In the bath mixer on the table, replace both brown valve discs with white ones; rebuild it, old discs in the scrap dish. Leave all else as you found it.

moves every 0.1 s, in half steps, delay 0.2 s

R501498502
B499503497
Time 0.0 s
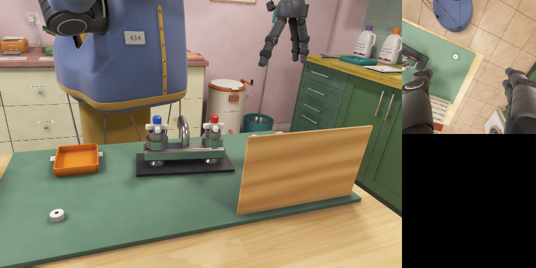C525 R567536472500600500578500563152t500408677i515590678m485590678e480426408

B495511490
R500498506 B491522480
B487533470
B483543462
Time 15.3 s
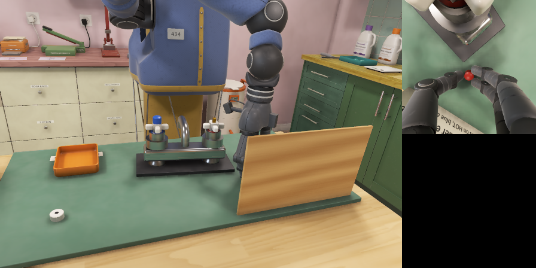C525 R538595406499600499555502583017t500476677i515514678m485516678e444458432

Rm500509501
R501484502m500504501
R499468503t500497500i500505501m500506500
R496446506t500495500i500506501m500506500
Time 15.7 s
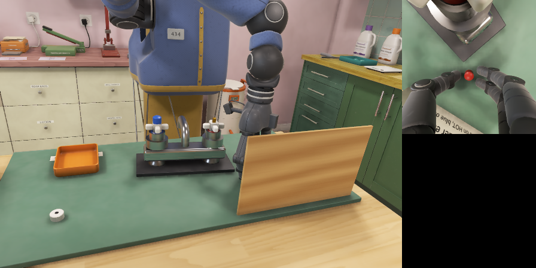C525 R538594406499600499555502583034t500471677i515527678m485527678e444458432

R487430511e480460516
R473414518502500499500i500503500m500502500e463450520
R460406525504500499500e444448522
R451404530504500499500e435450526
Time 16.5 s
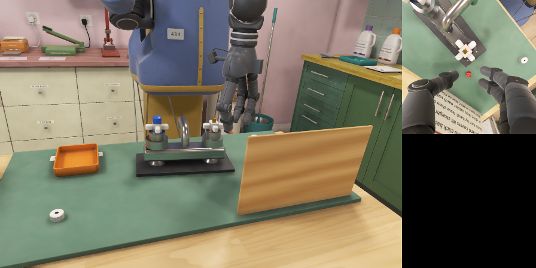C525 R524562414502600501555498583044t500466677i515533678m485533678e423438441

R466492523
R480514514
R493522509
R499516504
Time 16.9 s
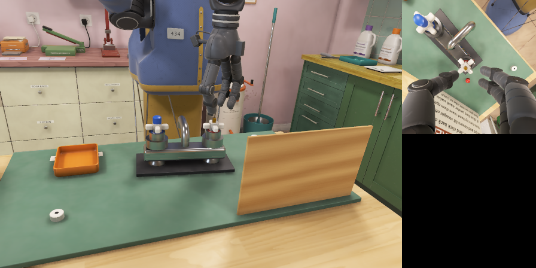C525 R516558419502600503555497583044t500466677i515533678m485533678e414436443

hold
hold
hold
hold
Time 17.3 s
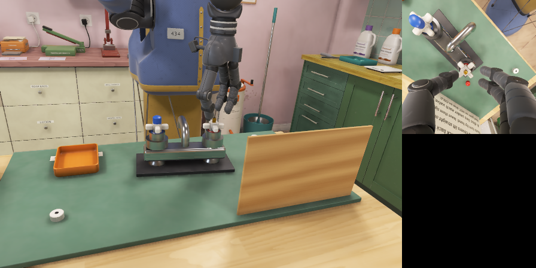C525 R516561419502600503555497583044t500466677i515533678m485533678e414438442

hold
R501508502
R501516502499502498500
R500528500
R498532501e502520489
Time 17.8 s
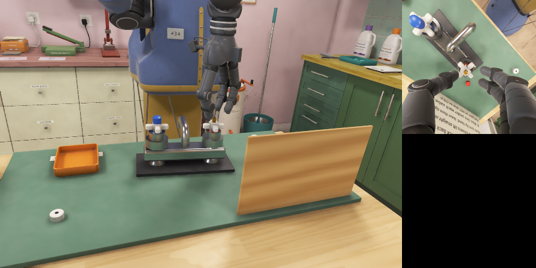C525 R516562419502600503555497583044t500466677i515533678m485533678e413439441

R501528502
R503518503
R501510504
hold
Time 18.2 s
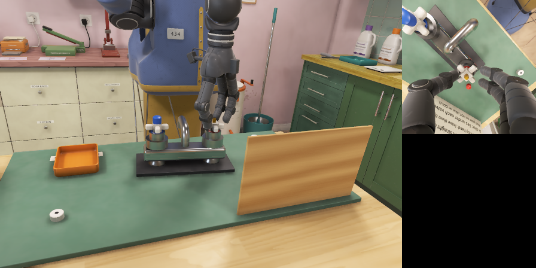C525 R516568418502600503556496583044t500466677i515533678m485533678e414442440

hold
Rt500505500i500495500m500495500
hold
Rt500505500i500495500m500495500
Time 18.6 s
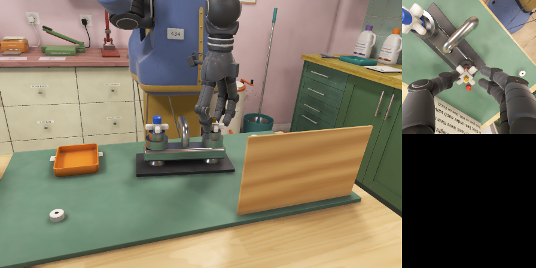C525 R515570419502600503556496583044t500466677i515533678m485533678e414442439

Rt500499500i500494500m500495500
Ri500499500m500499500
Rt500513496i500492497m500492497
Rt500526491i500484495m500484495
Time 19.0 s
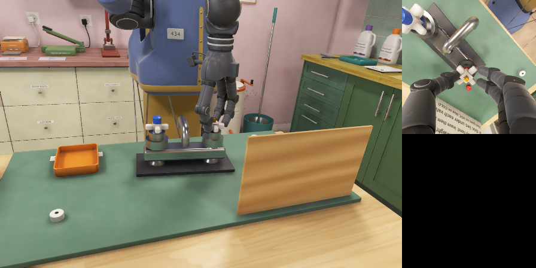C525 R515569419502600503556496583037t500468677i515527679m485527679e414442439

Rt500533486i500477492m500477492
R501494504i500477492m500477492
R501484504m500476491
R501472504
R501456504
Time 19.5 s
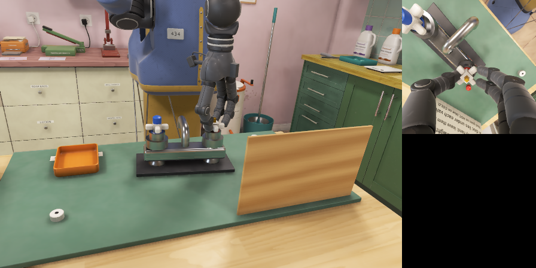C525 R515570419502600503556496583032t500472676i515527678m485527678e414442439

R503446503
R505432502e501470519
R510428505e508466521
R522448507e519478512
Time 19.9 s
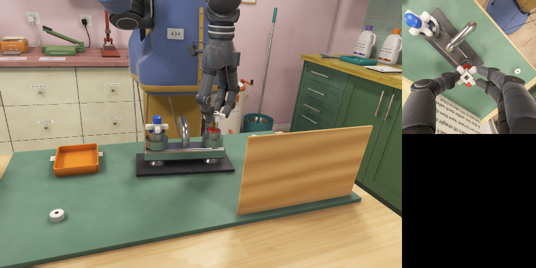C525 R515562419503600503556496583032t500472676i515527678m485526678e413439441

R532486507e532496499
R546524509e546516485
R555548512e558530477
R560566514e562542471
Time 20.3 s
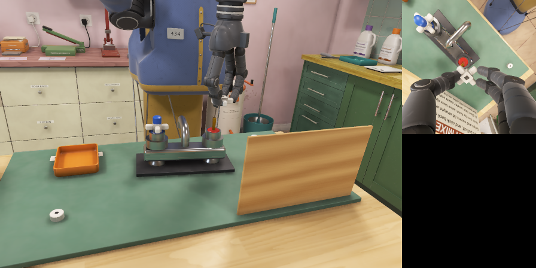C525 R522555420502600503556496583032t500472676i515527678m485527678e418435444

R559578517e562550467
R555586516e560556467
R550588514e557560469
R545590511e553562470
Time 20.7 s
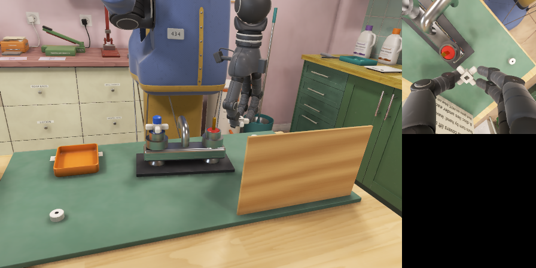C525 R534571422502600503556496583032t500472676i515527678m485527678e432444438

R538584512
R524570508
R510550505
R503530503
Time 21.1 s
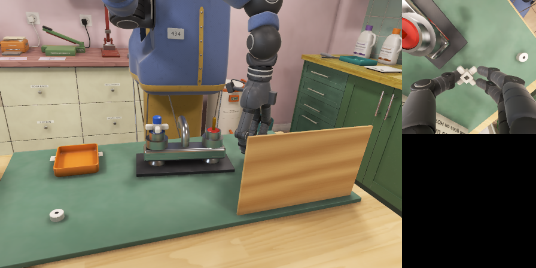C525 R542590424502600503556496583032t500472676i515527678m485527678e442455433

R501518504
R501508502
hold
Rt500530488i500476491
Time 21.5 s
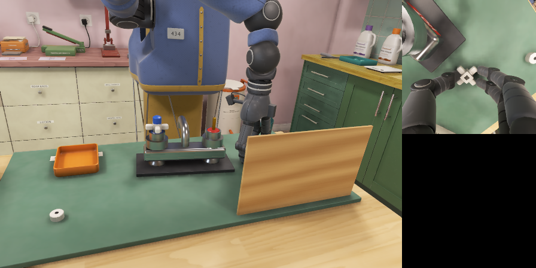C525 R542595424502600503556496583032t500472676i515527678m485527678e443459431

hold
Rt500528489i500478492m500478492
Rt500522492i500482494m500482494
Rt500515496i500488497m500488497
Rt500505499i500496499m500496499
R501496504t500499500i500501500m500501500
Rt500499500i500502500m500502500
Rt500498500i500503500m500503500
Rt500497500i500503500m500503500
hold
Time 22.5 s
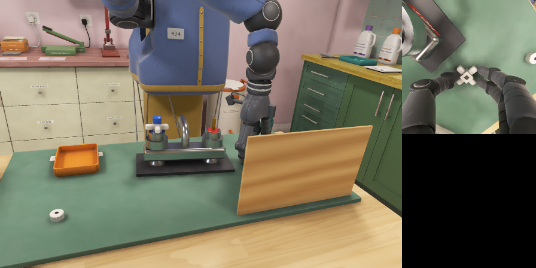C525 R542595424502600503556496583037t500469677i515529678m485529678e443459431

Ri500502500m500502500
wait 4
R501494502
R501484502t500499500
R501468502i500501500m500501500e499482509
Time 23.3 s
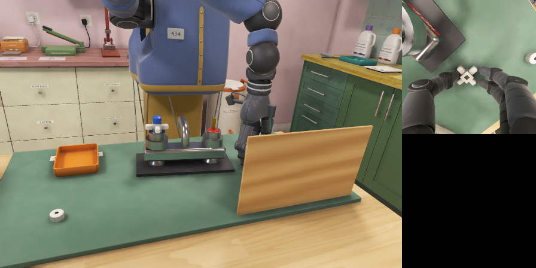C525 R542595424502600503556496583043t500466677i515532678m485532678e443459431

R499444503e493466515
R494424500e483458519
R477410496e464452519
R457408492e448452521
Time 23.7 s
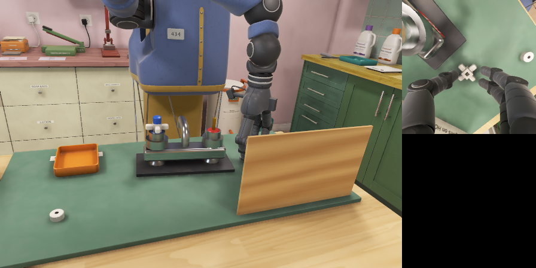C525 R542588424502600503556496583045t500466677i515533678m485533678e442454433

R438412488e434452524
R430422483e428458524
R425436482e429468522
R425456482e431480516
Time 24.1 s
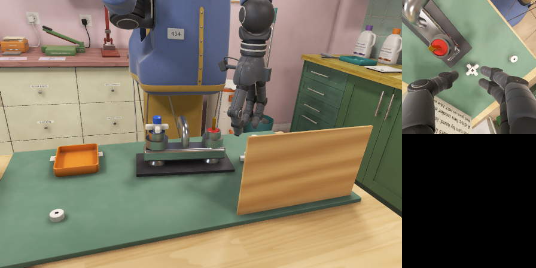C525 R533570422503600502556496583045t500466677i515533678m485533678e430443438

R438486487
R457512492
R478526497
R493526498
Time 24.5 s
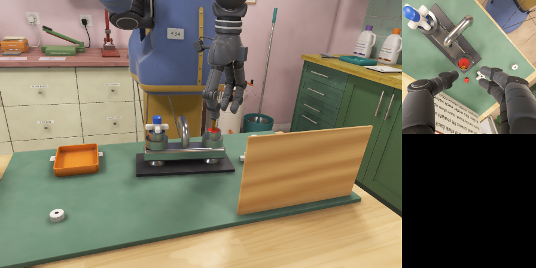C525 R517561418503600503556496583045t500465677i515533678m485533678e413439442

R499516503
hold
hold
hold
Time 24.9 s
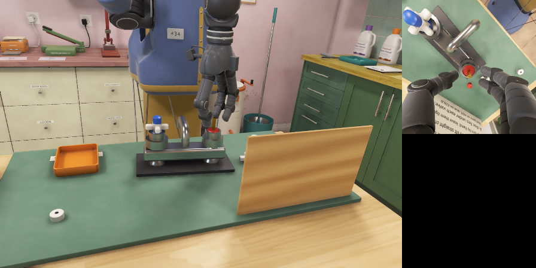C525 R515566417502600503556496583045t500466677i515533678m485533678e413441440

hold
R503506501
R502516499501498502500
R500526500
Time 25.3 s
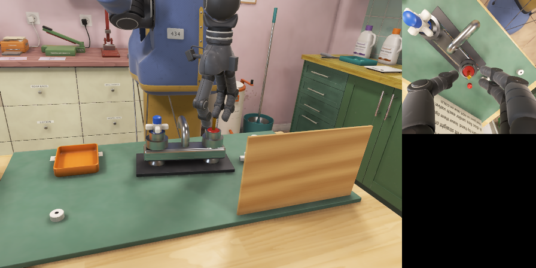C525 R514566418502600503556496583045t500466677i515533678m485533678e412441441

R501530502500500500500e505518490
R501526504
R501516504
hold
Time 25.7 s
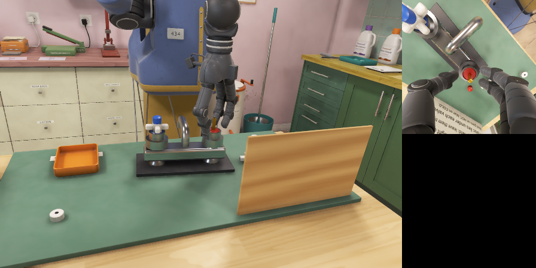C525 R514571417502600503555496583045t500466677i515533678m485533678e414443439

hold
Rt500504500i500495500m500495500
Rt500505500i500494500m500494500
Rt500505500i500494500m500494500
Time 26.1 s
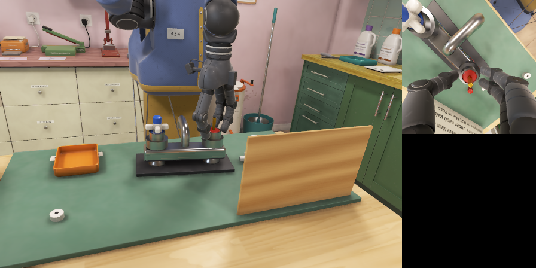C525 R514574417502600503555496583045t500466677i515533678m485533678e414445438

Rt500505500i500494500m500494500
Rt500501500i500494500m500494500
Rt500499500i500494500m500499500
Rt500505499i500497499m500496499
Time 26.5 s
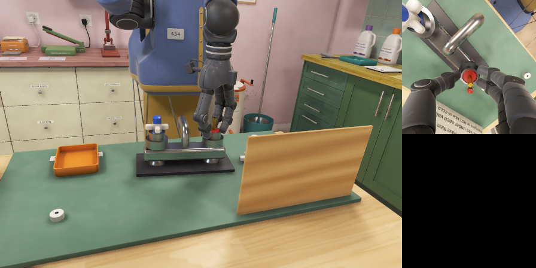C525 R514574417502600503555496583033t500471677i515526679m485527679e414445438

R501500502t500511497i500496498m500494498
R501498502i500496498
R501486502i500495498m500494498
R503470503i500494498m500493498
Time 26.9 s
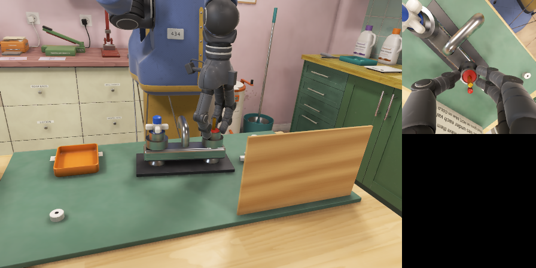C525 R514574417502600503555496583031t500471677i515525678m485526679e414445438

R503446503
R501430502e493464522
R500418500e495458527
R503416497e497460527
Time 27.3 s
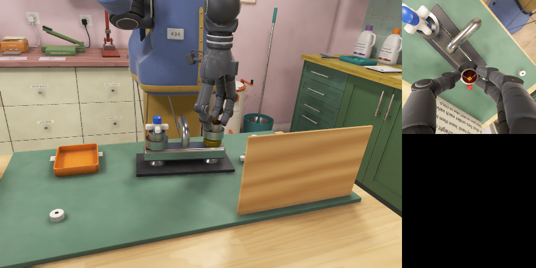C525 R514564417502600503555496583031t500472677i515525678m485526679e413439441

R505430485
R507452474
R509488461
R510520452
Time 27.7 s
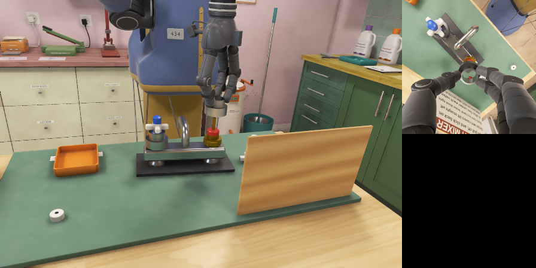C525 R515551415502600503555496583031t500472677i515525678m485526679e412433446

R512554445
R512576440e536548465
R511586443t500510497m500492497e536552465
R511590449t500511497i500493498m500491497e532558465
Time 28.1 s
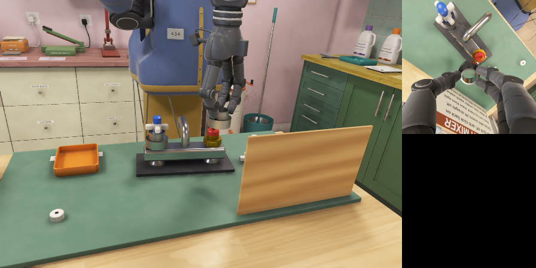C525 R517558403502600504555496583031t500472677i515525678m485526679e417437443

R510594458t500512496i500492497e527564464
R508590463m500491497
R504574477
R503556490i500492498
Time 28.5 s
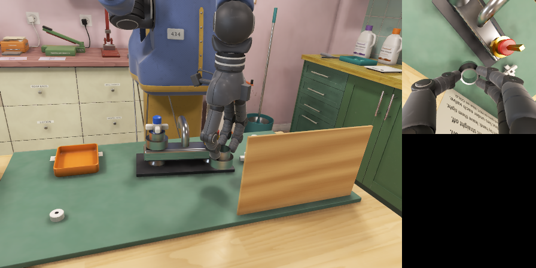C525 R519580391502600504555496583030t500472676i515524678m485526678e426451434

R502536499
R501520504t500510497i500493498m500492498
R501508504t500508498i500495499m500493498
R501500502
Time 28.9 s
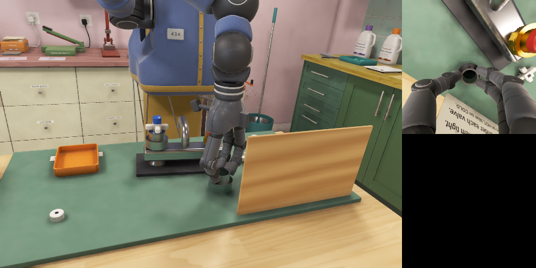C525 R519589390502600504555496583030t500472676i515525678m485526678e427457431

Rt500509497i500493498m500492498
Rt500510497i500492498m500491498
Rt500508497i500494498m500493498
Rt500503499i500498499m500498499
Rt500499500i500501500m500501500
Rt500498500i500503500m500502500
Rt500497500i500503500m500503500
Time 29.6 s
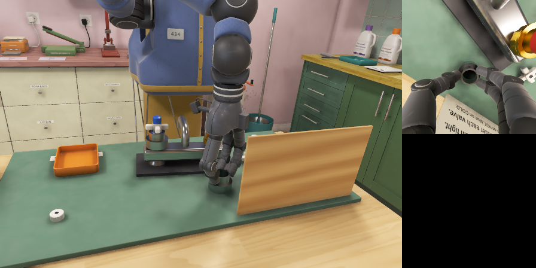C525 R519589390502600503555496583032t500471676i515525678m485527678e427457431

Rt500496500i500504500m500504500
Rt500495500i500506500m500506500
Rt500497500m500504500
hold
hold
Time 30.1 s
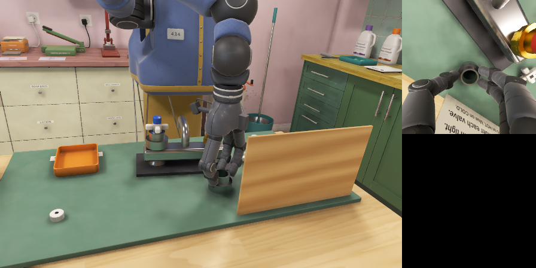C525 R519590390502600503555496583041t500467676i515530678m485531678e427457431

R501494502
R501484502
R501472504t500497500i500503500m500503500
R503456508498506501500e499478509
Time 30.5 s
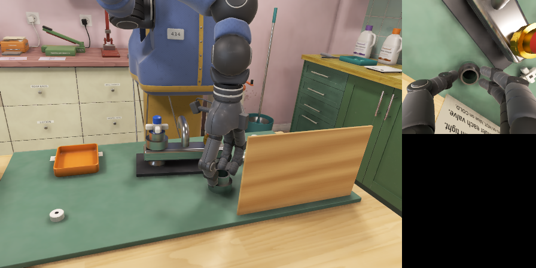C525 R519589390502600503555496583045t500466676i515533678m485533678e426457431

R500446511498518501500t500497500i500503500e493474511
R498446518500536500500
R497454522500552500500
R498462524501562502500
